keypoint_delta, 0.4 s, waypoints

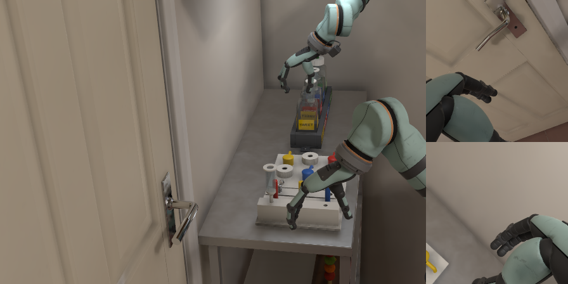R 172 632 1573, -1 100 1, -97 -1 24, 41, tips 13 13 105, 18 67 106, 4 67 106. L 142 638 976, 0 100 -1, 99 0 10, 81, tips 13 10 103, 18 -89 104, 3 -89 105. Base. Camera 828, -3 44 90, 100 7 0

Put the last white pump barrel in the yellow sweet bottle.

R453502356507500497498501499t500500500i500500500m500500500 L500500499 B500500500
